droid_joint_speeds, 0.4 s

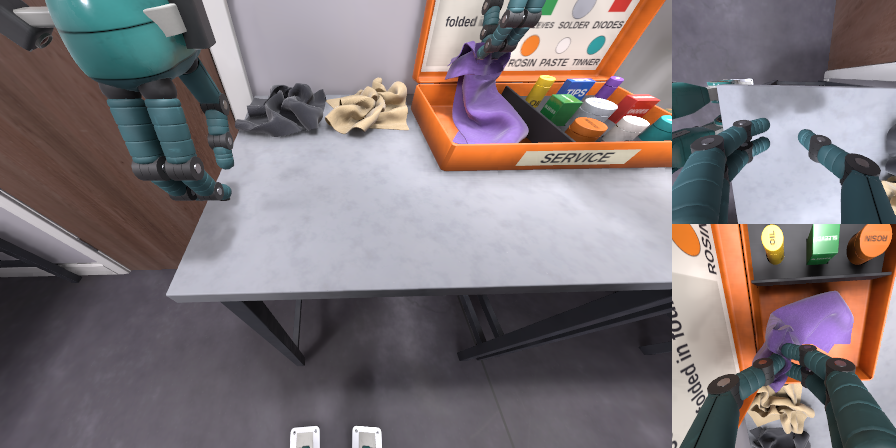R joints 98 45 -100 57 -69 74 26, 602 -233 112, 1 0 -100, -100 -2 -1, 0, tips 0 -7 144, 12 5 145, -12 6 145. L joints 106 52 -109 119 -88 58 84, 365 121 69, 0 0 -100, 100 -1 0, 30, tips 0 24 145, 12 -23 147, -12 -23 147. Torso joints 485. Base. Head 0 52. Camera 183 0 214, 61 0 -79, 0 -100 0

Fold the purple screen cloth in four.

[0.12, 0.16, 0.01, 0.25, 0.00, 0.06, 0.11, 1.00, 0.000, 0.000, 0.000, 0.000, 0.000, 0.000, 0.000, 0.000, 0.000, 0.00, 0.00, 0.00, 0.00, 0.00, 0.00, 0.00, 0.76, 0.000, 0.000, 0.000, 0.000, 0.000, 0.000, 0.000, 0.000, 0.000, 0.000, 0.000, 0.000, 0.000, 0.00, 0.00]
